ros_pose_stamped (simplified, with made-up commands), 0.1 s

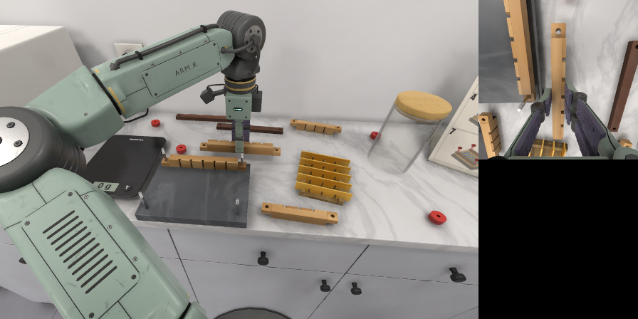R 678 76 59, 0 0 -100, 100 5 0, 19. Base. Head 9 43. Camera 238 12 413, 73 11 -68, 15 -99 0
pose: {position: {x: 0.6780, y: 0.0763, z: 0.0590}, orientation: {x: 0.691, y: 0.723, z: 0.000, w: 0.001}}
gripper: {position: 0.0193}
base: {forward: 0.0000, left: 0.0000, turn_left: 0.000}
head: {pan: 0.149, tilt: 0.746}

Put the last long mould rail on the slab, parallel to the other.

pose: {position: {x: 0.6578, y: 0.0834, z: 0.1020}, orientation: {x: 0.691, y: 0.723, z: 0.000, w: 0.001}}
gripper: {position: 0.0000}
base: {forward: -0.0001, left: 0.0001, turn_left: 0.000}
